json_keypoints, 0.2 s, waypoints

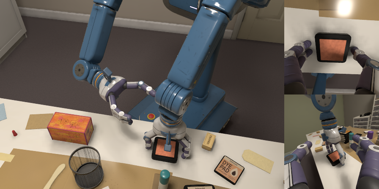R 618 153 144, 0 100 0, 99 0 -13, 97, tips 0 -57 146, 12 57 147, -12 56 147. L 615 258 16, 0 0 -100, 49 -87 0, 95, tips 0 56 145, 12 -56 147, -12 -56 147. Camera 985 462 684, -54 -44 -72, -65 76 1
{"right": {"points": [618.5, 32.8, 143.9, 560.6, 152.8, 151.3, 676.2, 152.9, 136.2], "thumb": [0.0, -57.5, 145.6], "index": [11.5, 56.8, 146.9], "middle": [-11.5, 55.7, 147.0]}, "left": {"points": [615.5, 257.6, 136.0, 643.0, 207.6, 15.7, 587.1, 308.4, 16.2], "thumb": [0.0, 56.3, 145.3], "index": [11.5, -56.0, 146.7], "middle": [-11.5, -56.1, 146.7]}}

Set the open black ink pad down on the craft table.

{"right": {"points": [618.5, 32.8, 144.0, 560.7, 152.8, 151.4, 676.2, 152.9, 136.2], "thumb": [0.0, -57.3, 145.7], "index": [11.5, 56.4, 147.0], "middle": [-11.5, 56.1, 146.9]}, "left": {"points": [615.5, 257.7, 136.0, 642.4, 209.0, 15.8, 588.0, 306.9, 16.2], "thumb": [0.0, 55.1, 145.3], "index": [11.5, -53.4, 146.6], "middle": [-11.5, -53.8, 146.6]}}
